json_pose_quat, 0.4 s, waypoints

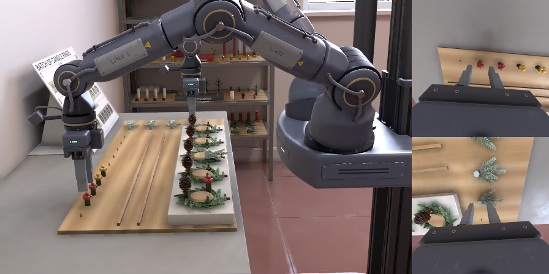R 419 -329 60, 0 0 -100, 0 -100 0, 30. L 634 274 64, -1 0 -100, 0 -100 0, 38. Base. Camera 373 1280 459, 0 -96 -29, -100 0 -2
{"right": {"position": [0.419, -0.329, 0.060], "rotation": [0.001, -1.000, 0.002, 0.001], "gripper": 0.030}, "left": {"position": [0.634, 0.274, 0.064], "rotation": [0.000, 1.000, -0.002, -0.003], "gripper": 0.038}, "base": [0.000, 0.000, 0.000]}

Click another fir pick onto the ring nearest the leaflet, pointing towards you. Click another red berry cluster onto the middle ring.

{"right": {"position": [0.418, -0.325, 0.042], "rotation": [0.000, -1.000, 0.004, 0.000]}, "left": {"position": [0.634, 0.273, 0.040], "rotation": [0.000, 1.000, -0.002, -0.001]}}
